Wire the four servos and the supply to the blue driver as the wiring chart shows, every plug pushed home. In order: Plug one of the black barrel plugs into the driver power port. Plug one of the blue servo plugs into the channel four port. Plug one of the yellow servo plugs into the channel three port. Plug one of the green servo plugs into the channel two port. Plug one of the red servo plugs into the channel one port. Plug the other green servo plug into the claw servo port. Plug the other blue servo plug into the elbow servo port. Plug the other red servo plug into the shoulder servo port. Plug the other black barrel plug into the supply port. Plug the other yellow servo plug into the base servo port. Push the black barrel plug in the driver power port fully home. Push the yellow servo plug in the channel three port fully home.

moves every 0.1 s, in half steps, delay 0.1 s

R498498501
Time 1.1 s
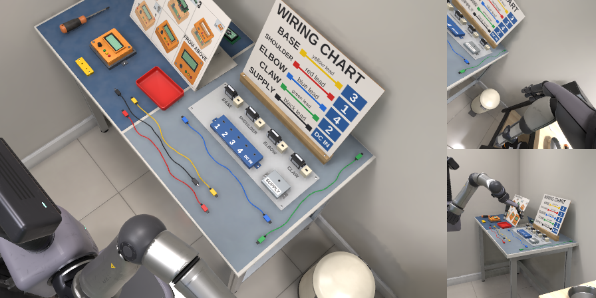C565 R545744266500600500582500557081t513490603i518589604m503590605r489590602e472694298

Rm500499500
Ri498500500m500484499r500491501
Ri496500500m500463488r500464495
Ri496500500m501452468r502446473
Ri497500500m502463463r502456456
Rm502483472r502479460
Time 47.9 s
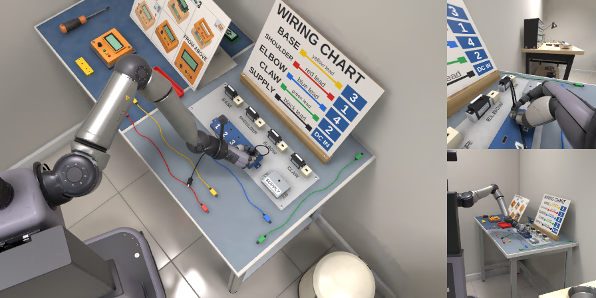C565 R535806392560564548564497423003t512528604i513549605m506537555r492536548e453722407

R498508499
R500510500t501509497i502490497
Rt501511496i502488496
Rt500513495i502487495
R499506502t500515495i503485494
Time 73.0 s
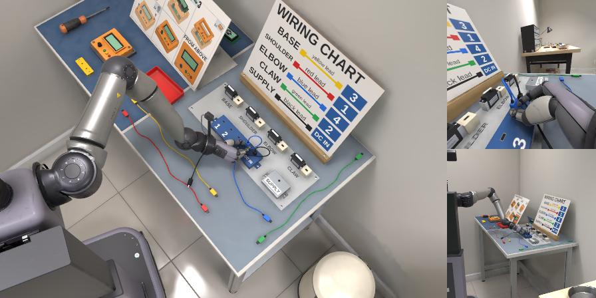C565 R529809399568554549562493422001t515531605i513551607m505538553r492536547e443730413

R498492501
R498488501t499512496i502484495
R498486499502500501500
Rt500509497i502488496
Rt499507498i501491497m500499501
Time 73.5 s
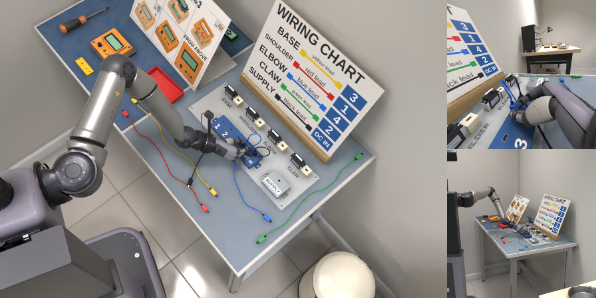C565 R528807400568554550562494422002t514530605i513550606m505538553r492536547e442728413

Rm500499502r500499501
Rm500499503r500499502
hold
hold
R499476498
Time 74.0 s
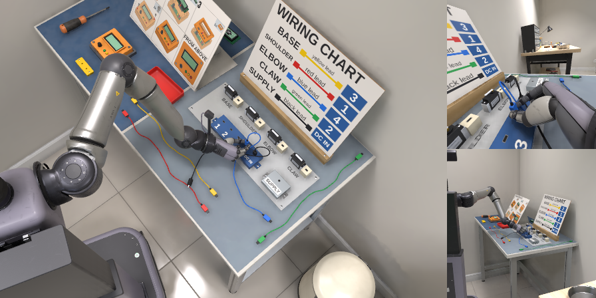C565 R529807400568554550562494422002t513529605i513550606m505537555r492535549e442728412

R499456498498502501500
R498448499493512510500
R498452499485526521500
R498462508486528527500e384562524
R489474517488526528500t501509497r500500501e363636519
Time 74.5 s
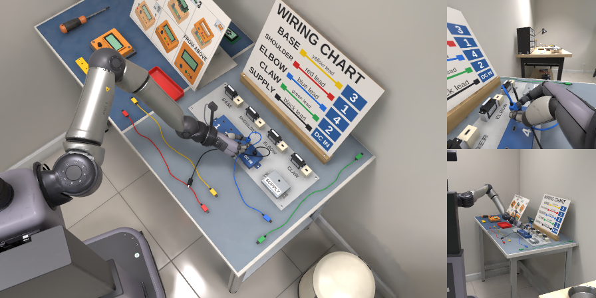C565 R529799398568562540554494416002t513529605i513550606m505537556r492535549e436723413

R482482520490524526500t502510497i502490497e389640507
R478486516488526526500t502512496i502488496m500500499r500500499e435606495
R477488514486532531500i502487495m500501498
R472486517487540538500t501513496i502486495r500501498
R464486523487544544500
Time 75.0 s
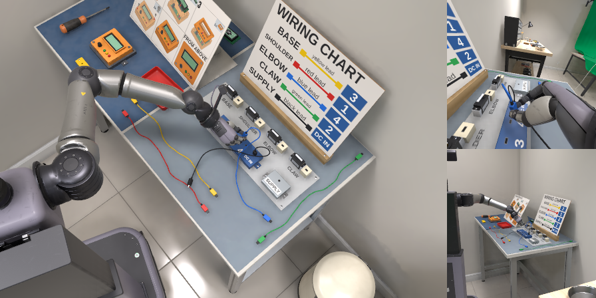C565 R526796402560576523540496409002t514529605i513550606m505537555r492535549e417745415

R455488526488548547500m500500499r500501499
R450490529492548548500
R447492530496548549500
R445496531500546550500
R440496532503546551500
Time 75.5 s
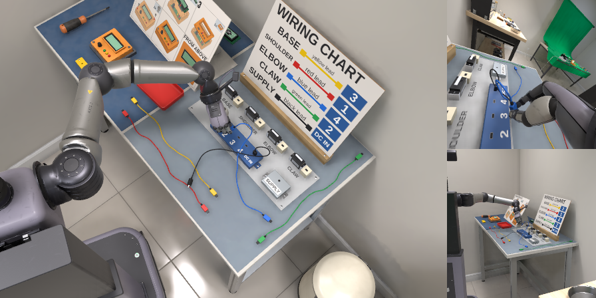C565 R515794408532595498504497400002t514529605i513549606m505538553r492536548e425742415

R438498534508546550500
R435498535510548551500e573454486
R437498535514548550500e570458483
R438498534519546549500
R438498532523546549500
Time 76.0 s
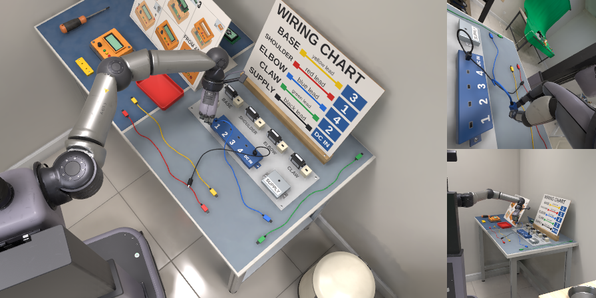C565 R502794414499600498474497404002t514529605i513549606m505538553r492536548e439733414

R439500530526546547500e555458477
R444502527529546544500e559448472
R447504524531546543500e560444466
R453510519532546539500e561450462
R457520517535546538500t500513496i502487496m500500499r500500499e562464460
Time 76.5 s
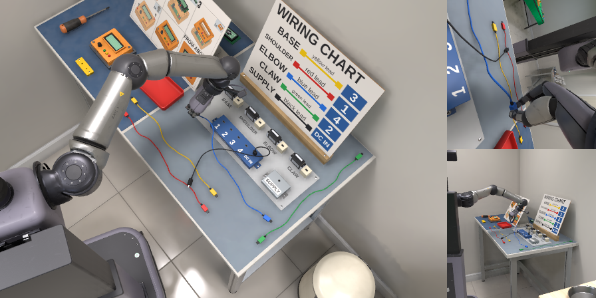C565 R488795422469593521443500418002t514529605i513549606m505538553r492536548e450723409

R464542514533540531500
R472566510526532524500t500512496i502488496
R481580507517522513500t500510497i502489496
R489584503508512507500t501511497i502488496
R496572501t501513496i502487495
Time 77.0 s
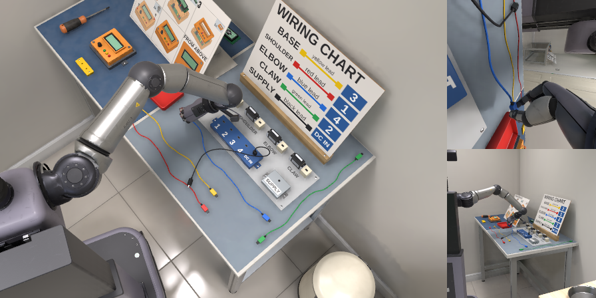C565 R481806426460576550422500438002t513529605i513550606m505538553r492536547e461722403

R499558498i502486495
R499536498
R499518498t501511497i502489497
Rt500508498i501492498m500500501r500500501
Rm500499502r500499502
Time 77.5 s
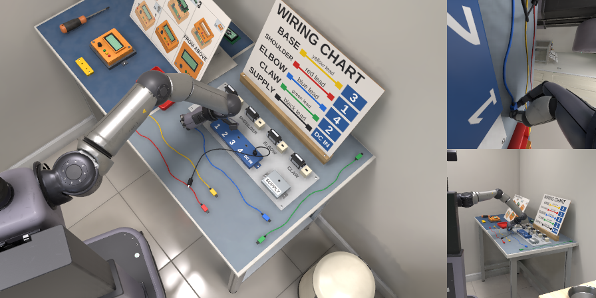C565 R480816426460576551421500439002t513529605i513550606m505538553r492536547e465731402

Rt501508498m500499503
Rr500499502
Rt501505499i501495499m500500501r500500501
Rt500501500i500499500m500500499r500500499
Rt500499500i500501500
Rt500498500i500502500
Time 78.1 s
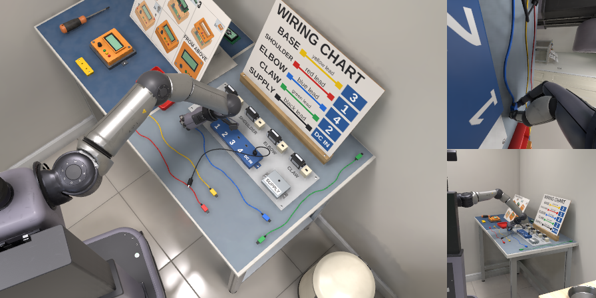C565 R481817426460576551421500439003t513528605i513550607m505537555r492535549e465731402

Rt500497499i500504499
Rt500495499i499506499r500500501
Rt500493500i499510499m500500502r500499504
Rt500495500i499506500m500498504r500499505
Rt500498500i500502500m500500506r500499505
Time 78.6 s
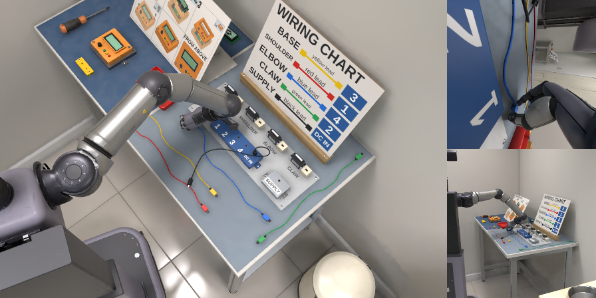C565 R481817426460576551421500439011t512523605i512557606m505537554r492535549e465731402

Rr500499504
R498494499i500498500m500501503
R498486499m500500502
R498476499m500500502
R496462499
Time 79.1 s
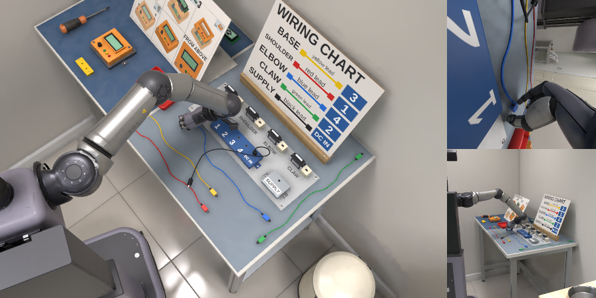C565 R481816426460576551421500439014t512521605i512559606m505536561r492533555e465730402

R498458499
R498468499
hold
hold
hold
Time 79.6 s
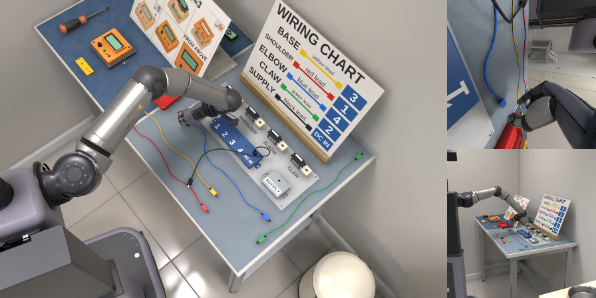C565 R481810426460576551421500439014t512521605i512558606m505536562r492533555e463726403

R501480498500484500500
R505460497500466500500
R511440497500452500500
R513442498500448500500
R511482497501458498500
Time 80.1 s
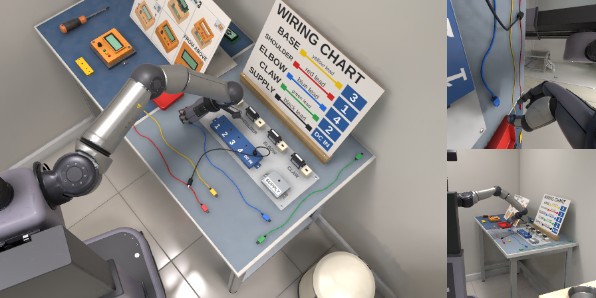C565 R481804425452576544432500427014t512521605i512558606m505536562r492533555e462725403

R505528497
R501552498500490500500
R501550498e517538491
R501530498
hold
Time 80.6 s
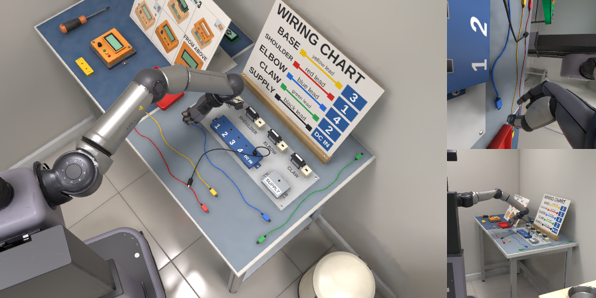C565 R483808425445576534447500415014t512521605i512558606m505536562r492533555e463731403

hold
hold
R496512499
R496526499501500502500
R497536497501498502500
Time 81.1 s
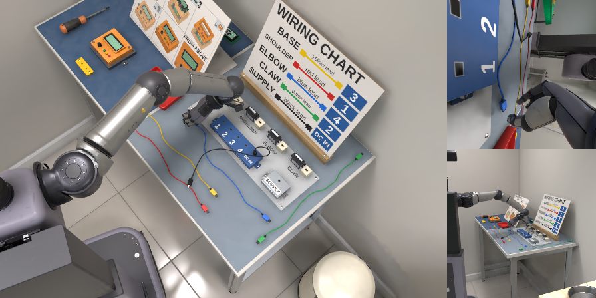C565 R483809425445576535447500415014t512521605i512558606m505536562r492533555e464733403

R497536497501498502500
R497528497
R498518499502500501500
R498508499
hold
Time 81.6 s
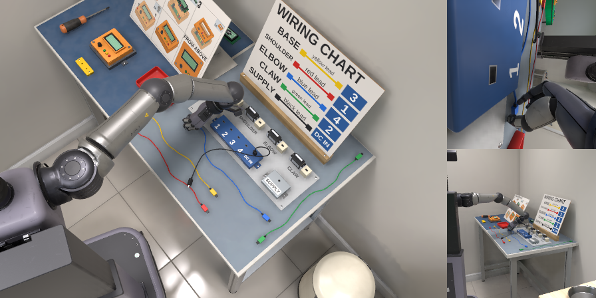C565 R483817425443575535448500415014t512521605i512558606m505536562r492533555e465739402

hold
R498500499t501502499i501497499
Rt501505500i501493500
hold
R498498499
Rt500505500i501490499
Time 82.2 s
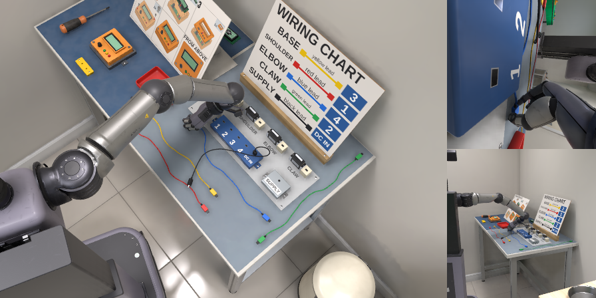C565 R483817424443574535448500415009t512524605i512556606m505536562r492533555e466739401

R498500501t500505500i501490499
Rt500505500i501491499
Ri501491499
Rt501506498i502489497
Rt502513495i503484493m500500498r500501498
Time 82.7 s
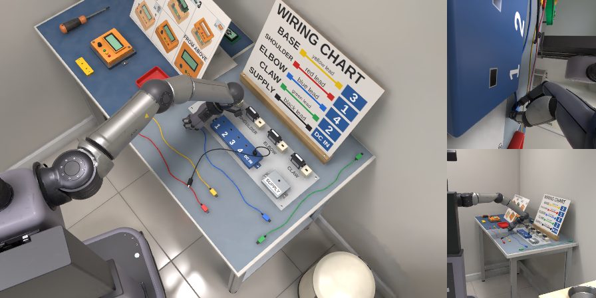C565 R483817424443575535448500415003t512528605i513551607m505536562r492533555e466739402

Rt502518493i504479491m500500497r500500497
hold
Rm500500497r500500498
Rr500500498
Rm500500497r500500498
hold
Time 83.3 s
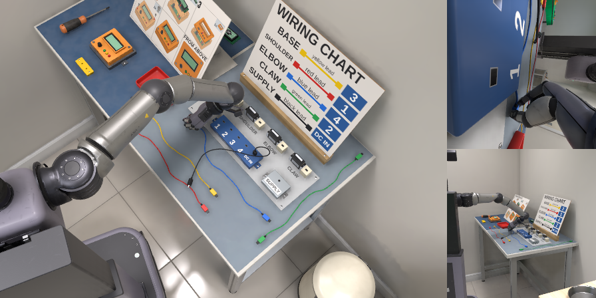C565 R483817424443574535448500415001t512529604i513549606m505537558r492534551e466739402

Rm500500497r500500498
hold
R498492501t502515495i503481493m500500498r500501498
R498476501t502514495i503482493m500501498
R498452501499498498500t501511496i502486495
R496430499496492493500t501507498i501490497r500501499
R499420498491482483500t501506499i501492498r499501500
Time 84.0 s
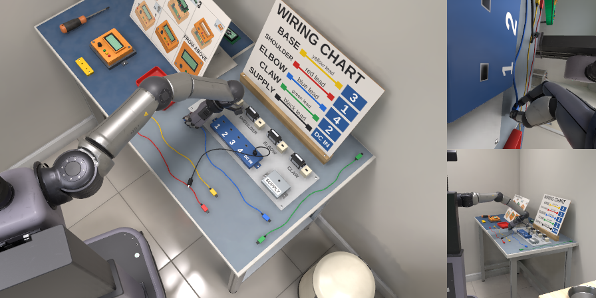C565 R483814425443575535448500415002t512529604i513549606m505538553r492535548e465736402

R505420497484470470500t501507498m500500501
R514430494480460461500t502509497i502491497r500500501
R524446490480454454500t502510497i502490497
R535462481483454451500t502511497i502489496
R545478476488454450500t501512497i501488496m500500499r500501499
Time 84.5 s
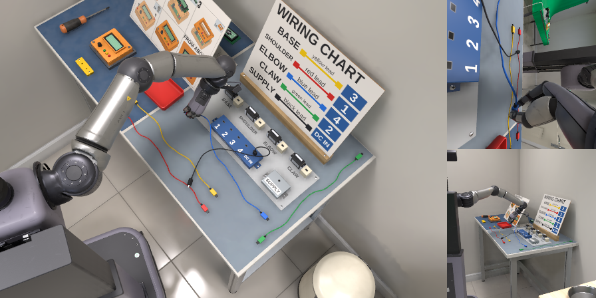C565 R485799423456589515468500405003t513528604i514549606m505538554r492535548e452724408

R553488468492454450500t502513496i502486495e421514528
R561494464495452448500t501512496i502487495e417526527
R566496461497452447500m500500499e420526522
R571498459501452446500e429518514
R574498455505452447500e436518510
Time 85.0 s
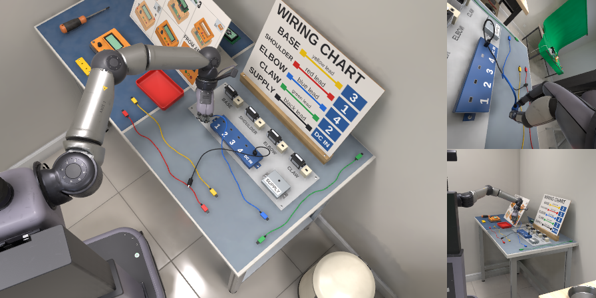C565 R497796417487599500499500400003t513528605i513549606m505538553r492536547e435726414

R574498453509452448500e446514507
R572500455513454450500e455508503
R568502456517454451500e473496500
R565502457521454452500
R561502458524452453500
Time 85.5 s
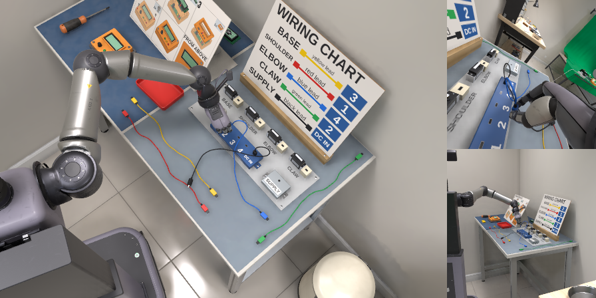C565 R516796408526596511538500408003t513528605i513548606m505538553r492536547e425727415

R554504458526454454500
R546506459528456454500
R530518469525466464500
R513532483516478480500
R502534494509490492500
